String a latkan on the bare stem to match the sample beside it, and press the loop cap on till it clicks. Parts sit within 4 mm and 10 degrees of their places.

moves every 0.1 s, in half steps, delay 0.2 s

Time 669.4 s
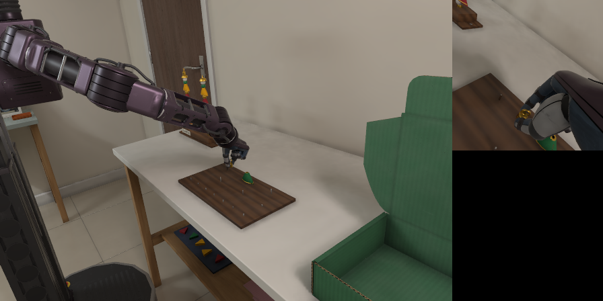C522 R495597471481597517566500575001t513529604i514549605m505537553r492534548l482534543e440524414

R476430593500512502500
R477430591500512502500
R476430593501512502500
R477432591502512500500
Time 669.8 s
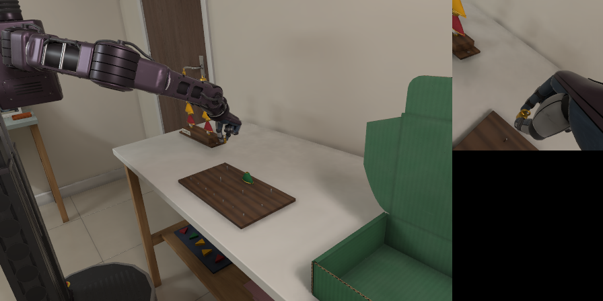C522 R491583488482597518571500570002t513529604i514549605m505538553r492535547l482535543e443514416

R476432593500512500500
R476430593500512500500
R477432591500512500500
R479432592500512500500e522470566
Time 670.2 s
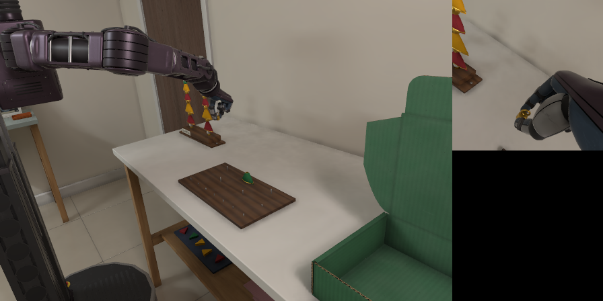C522 R487567508483597520577500564002t513529604i514549605m505538552r492535547l482535543e449508427

R477432591500512500500e519464571
R477430591500512498500
R477432591500512500500
R477434591500512500500
